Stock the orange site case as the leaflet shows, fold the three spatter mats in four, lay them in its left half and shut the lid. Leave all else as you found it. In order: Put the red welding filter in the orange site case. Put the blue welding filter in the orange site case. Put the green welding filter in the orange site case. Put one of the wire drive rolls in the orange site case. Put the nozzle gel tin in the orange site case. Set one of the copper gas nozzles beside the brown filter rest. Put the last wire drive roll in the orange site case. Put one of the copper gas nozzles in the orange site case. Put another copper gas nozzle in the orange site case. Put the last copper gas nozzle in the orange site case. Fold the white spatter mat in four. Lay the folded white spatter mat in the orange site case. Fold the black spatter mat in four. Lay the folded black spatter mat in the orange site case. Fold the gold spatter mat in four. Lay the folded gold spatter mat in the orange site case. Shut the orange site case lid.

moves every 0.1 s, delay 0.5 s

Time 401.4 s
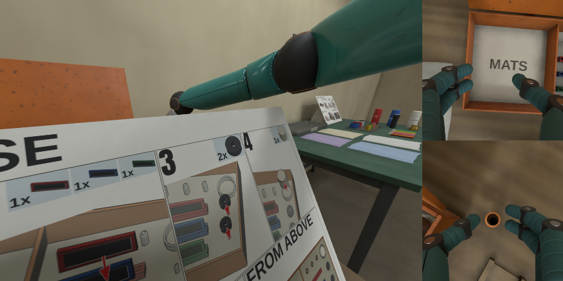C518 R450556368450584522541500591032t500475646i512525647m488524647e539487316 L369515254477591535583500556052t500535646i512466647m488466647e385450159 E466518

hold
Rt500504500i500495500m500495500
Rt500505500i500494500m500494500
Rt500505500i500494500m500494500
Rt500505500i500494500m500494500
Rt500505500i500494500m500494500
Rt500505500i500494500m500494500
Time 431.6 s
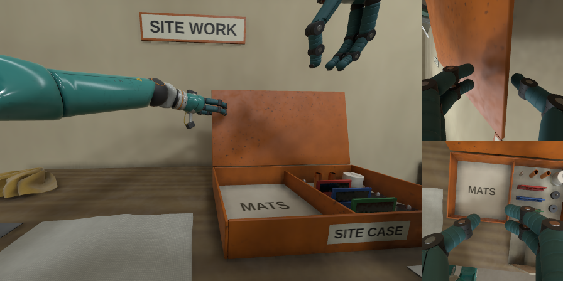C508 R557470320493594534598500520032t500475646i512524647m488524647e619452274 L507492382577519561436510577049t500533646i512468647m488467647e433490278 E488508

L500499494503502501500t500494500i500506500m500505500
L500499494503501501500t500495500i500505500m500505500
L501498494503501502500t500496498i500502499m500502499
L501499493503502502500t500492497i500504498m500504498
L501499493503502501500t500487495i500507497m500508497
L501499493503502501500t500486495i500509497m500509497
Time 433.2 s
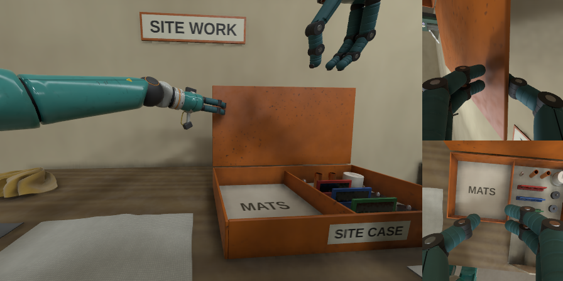C508 R557470320493594534598500520032t500475646i512524647m488524647e619452274 L508490375580515558442495581022t500520646i512482647m488481647e426494276 E488508

L500499494503502502500t500495499m500501500
L501499494503501502500t500495499
L501500494502501502500t500495499
L501500494502501502500t500496499
L501500494503501502500t500497499
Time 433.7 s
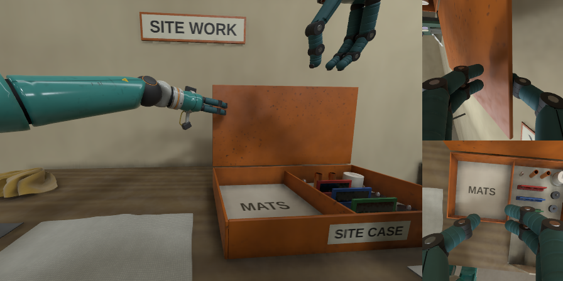C508 R557470320493594534598500520032t500475646i512524647m488524647e619452274 L508490371581514557444488582028t500525647i512480647m488480647e423495274 E488508

L501500494503501501500t500497499
L500500495503501501500t500498499
L500501495503501502500t500498499i500501500
L501501494503501502500
L501500494503501502500
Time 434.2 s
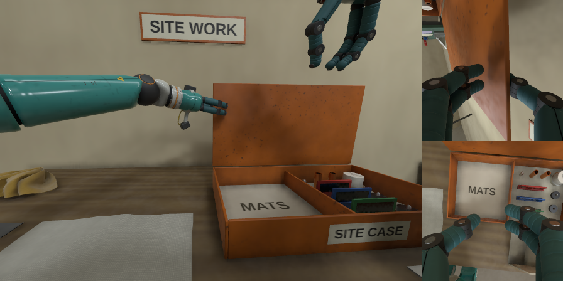C508 R557470320493594534598500520032t500475646i512524647m488524647e619452274 L508490368582514556446482582022t500520646i512480647m488481647e420496274 E488508

L500500494503501502500
L500500494502501502500t500500501
L500501495502501502500t500501501
L501500495503501501500
L500501494503501501500t500501500
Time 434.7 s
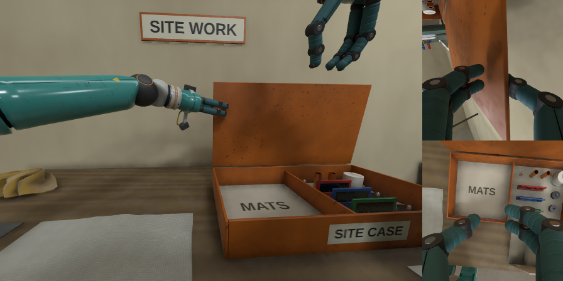C508 R557470320493594534598500520032t500475646i512524647m488524647e619452274 L508490365582513555448476582020t500518645i512481647m488481647e418497272 E488508

L500501494503501502500t500501500
L500501495502501502500
L500501495502501502500
L501501494503501502500
L501501494503501502500
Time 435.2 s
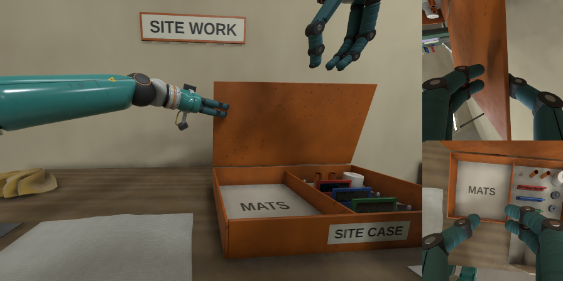C508 R557470320493594534598500520032t500475646i512524647m488524647e619452274 L509490362583513555451470582021t500519646i512481647m488481647e416497271 E488508

L500501495502501502500
L500501495502501502500
L500501495502501501500
L501500496502501501500
Lm500501499
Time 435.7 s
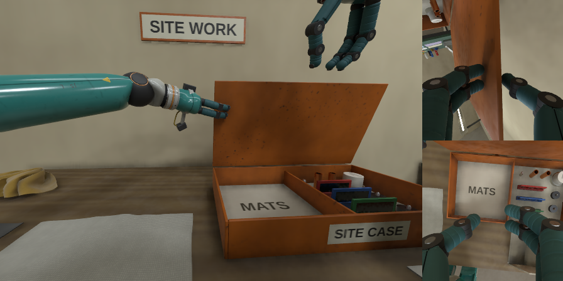C508 R557470320493594534598500520032t500475646i512524647m488524647e619452274 L509491359583514554453465581022t500520645i512481647m488481647e414498270 E488508

hold
L500500500
hold
hold
L500501498502500501500
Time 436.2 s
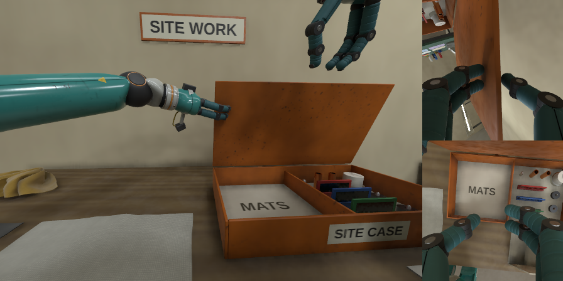C508 R557470320493594534598500520032t500475646i512524647m488524647e619453274 L509491357584514553456460580022t500520645i512481647m488481647e412498270 E488508

L500502495503501502500
L500503491504503503500
L501504489505504503500m500502500
L501505487505504504500
L501505487505504504500i500501499
L500505487506504504500
L501505487506504504500
L501505487506504505500
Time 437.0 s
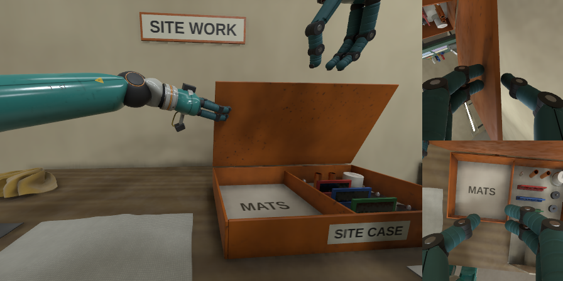C508 R557470320493594534598500520032t500475646i512524647m488524647e619453274 L509492354584514552459456580022t500520645i512481647m488481646e411499269 E488508

L501506487506503505500
L501507488505503505500
L501507488505503505500i500501500m500503499
L501507488506503505500
L501507488506503505500m500504499
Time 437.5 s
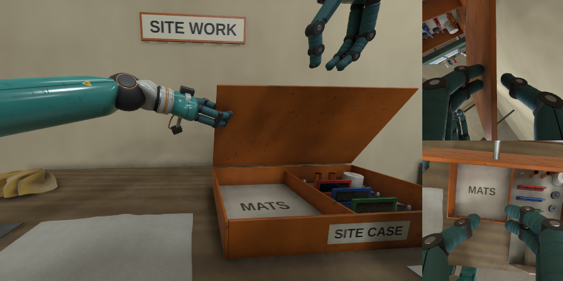C508 R557470320493594534598500520032t500475646i512524647m488524647e619453274 L509495347587515547468445577022t500520645i512481646m488481647e408502266 E488508

L501508488505503505500
L501508488505503505500
L501509488505503505500i500502500m500505499
L501509488505503505500
L501509488506502506500
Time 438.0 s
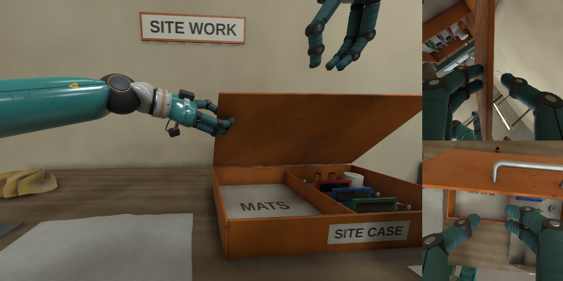C508 R557470320493594534598500520032t500475646i512524647m488524647e619452274 L510499340588519544478434572022t500520645i512481647m488480647e404503264 E488508

L501509489506502506500i500503499m500506498
L501510489505502505500
L501511489505502505500m500507498
L501511489505501506500m500507498
L500511490505501506500i500503499
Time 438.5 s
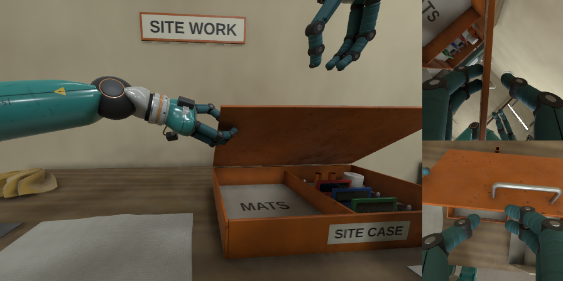C508 R557470320493594534598500520032t500475646i512524647m488524647e619452274 L510504333588523541489425566023t500520645i512480647m488480647e401503262 E488508

L501512490505501506500
L501513490505501506500m500507497
L501513490505501506500i500503499
L500513491505501506500
L500511492505501505500
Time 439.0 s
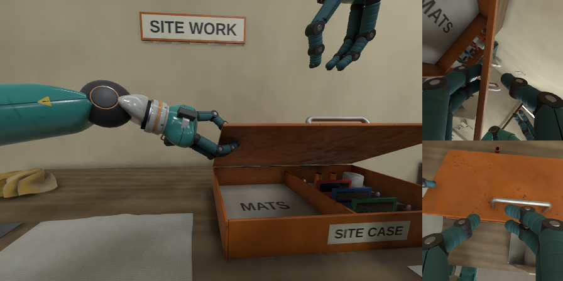C508 R557470320493594534598500520032t500475646i512524647m488524647e619452274 L511510327587528541499418558022t500520645i512481647m488480647e399503260 E488508

L500510493504500505500m500507498
L500507494503500504500
L500505496502500502500
L500503497501500501500
hold
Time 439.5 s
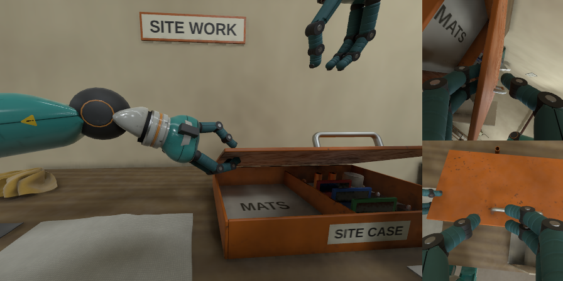C508 R557470320493594534598500520032t500475646i512524647m488524647e619452274 L511518322584534543510413549021t500520645i512482647m488481647e398506258 E488508

hold
R499504507
R498508516500501500500
R496513526500502500500 Lm500508497
R495516533500502500500
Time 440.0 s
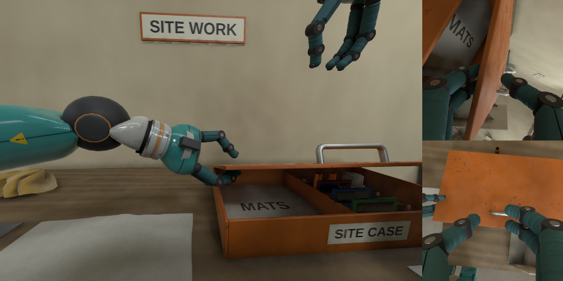C508 R557470320493594534598500520032t500475646i512524647m488524647e619452274 L511522320582536545515412544021t500520645i512482647m488481647e398509256 E488508

R494518536500502500500
R494518536500502500500
R495518536501503500500
R495519535501503500500
R495520534
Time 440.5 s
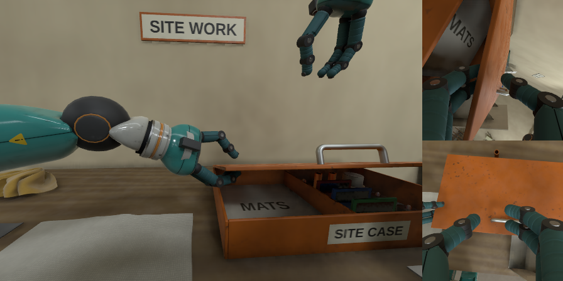C508 R556474326494594534598500518032t500475646i512524647m488524647e617455277 L511522320582536545515412544021t500520645i512482647m488481647e398509256 E488508

R495522532501502500500
R495525530501503500500
R495527528
R495529526501502500500
R496530525e488511508 Li500502499
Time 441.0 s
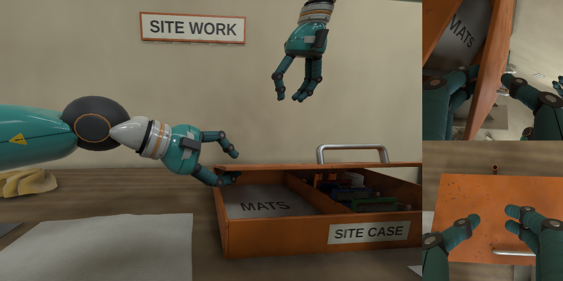C508 R553483344495594533599500514032t500475646i512524647m488524647e609461286 L511522320582536545515412544021t500520645i512482647m488481647e398509256 E488508

R496531525500502500500e488511507 Lm500509497
R496530524
R496528521501501500500
R497522518
R498517513501501500500
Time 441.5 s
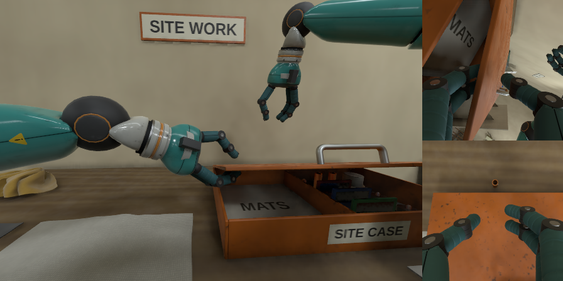C508 R551496361496594533599500511032t500475646i512524647m488524647e601468293 L511522320582536545515412544021t500520645i512482647m488481647e398509256 E488508

R499513509
R499507505
Li500502500
hold
hold
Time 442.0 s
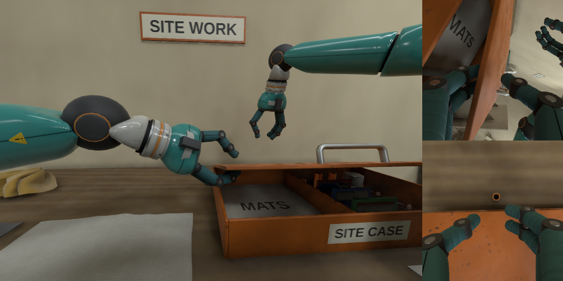C508 R549513375497594534600500508032t500475646i512524647m488524647e594474297 L511522320582536545515412544021t500520645i512482646m488481647e398509256 E488508

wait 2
Re502491499
Re503484499
Re502482499
Re502483498
Re501482498
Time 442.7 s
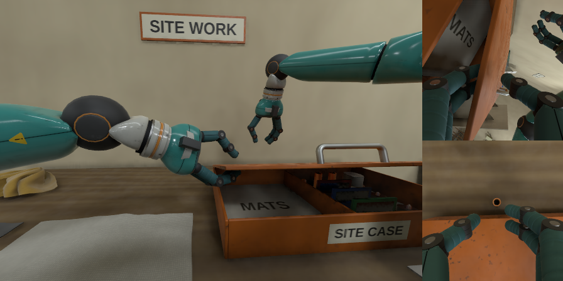C508 R549516377498594534600500507032t500475646i512524647m488524647e592475298 L511522320582536545515412544021t500520645i512482647m488481647e398509256 E488508

R501499500500501500500e500483499
Re500487499
Lm500509497
Li500501499
hold
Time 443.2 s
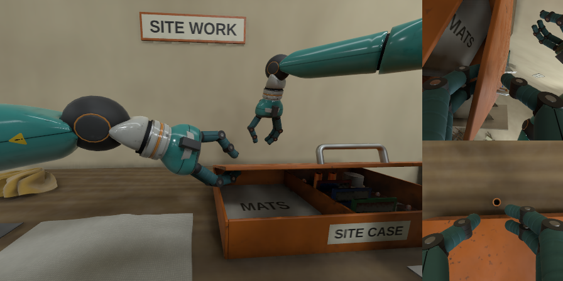C508 R548517377498594534600500507032t500475646i512524647m488524647e593469297 L511522320582536545515412544021t500520645i512482647m488481647e398509256 E488508

hold
R501505502498500500500
R501511504497500500500
R501518507495500500500
R501521510494500500500
R502523511493500499500
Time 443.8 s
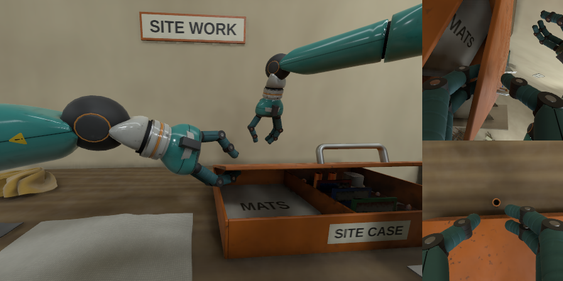C508 R549516377498594534600500507032t500475646i512524647m488524647e593463297 L511522320582536545515412544021t500520645i512482646m488482647e398509256 E488508

R502523510494500499500
R502524508495500500500
R501524506497500500500
R500521503 Li500501500
R500517501
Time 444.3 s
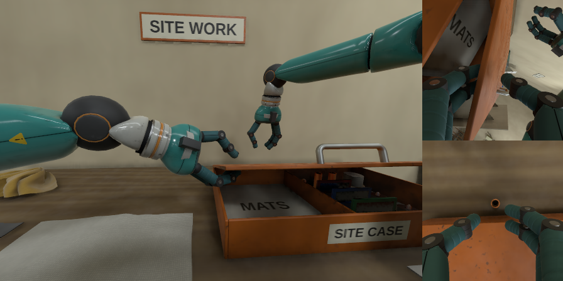C508 R549522380498596528600500506032t500475646i512524647m488524647e587467300 L511522320582536545515412544021t500520645i512481646m488481647e398509256 E488508

R500514500500500500500
R500510500
R500505500
hold
hold
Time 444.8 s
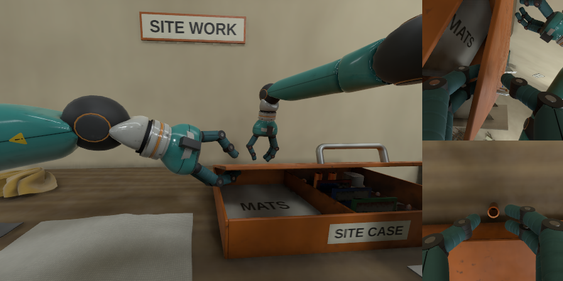C508 R550536384498598519600501507032t500475646i512524647m488524647e576474303 L511522320582536545515412544021t500520645i512481646m488481647e398509256 E488508

hold
R500500499 Li500502500
R500501499
R500503499
R499504499
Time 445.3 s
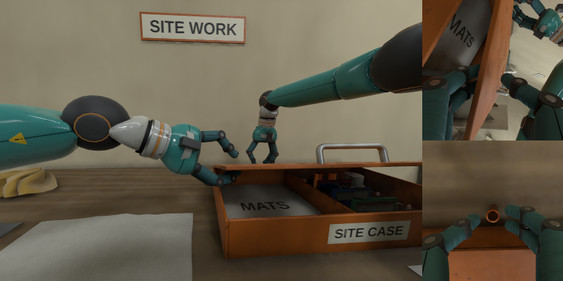C508 R550541384498598519600501507032t500475646i512524647m488524647e576477303 L511522320582536545515412544021t500520645i512481647m488481647e398509256 E488508

R499504498
R499504498
R500505499
R500505500
R500505500
R500504500 Li500501499
